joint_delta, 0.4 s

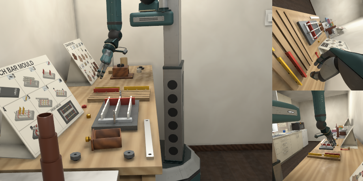R joints -70 61 117 -40 -36, 240 465 114, 40 5 -91, -14 99 0, 23, tips 16 28 125, 21 66 126, 4 65 125. Torso joints 869. Base. Camera -265 1839 412, 22 -94 -26, -98 -21 -5

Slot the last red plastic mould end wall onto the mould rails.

R499573453474506499t500500500i500500500 B500500500
